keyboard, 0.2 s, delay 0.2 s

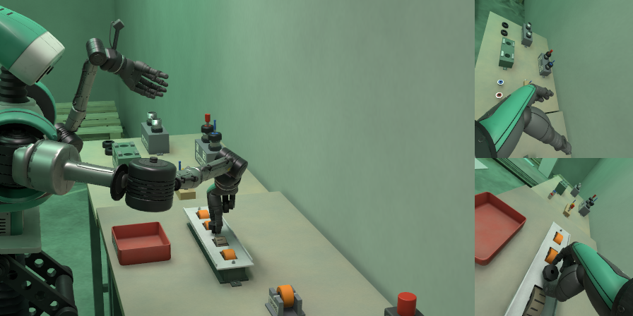R -51 722 1757, 0 100 -1, -23 1 97, 27, tips 15 18 124, 15 76 125, 6 43 74, -10 40 66, -22 39 59. L -212 420 2113, 94 34 -4, 12 -43 -89, 96, tips 15 12 123, 21 -106 124, 4 -106 125, -13 -107 122, -28 -104 102. Base. Camera 796, 0 30 96, 100 -1 0

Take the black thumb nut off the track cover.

R> a1 e16 x1
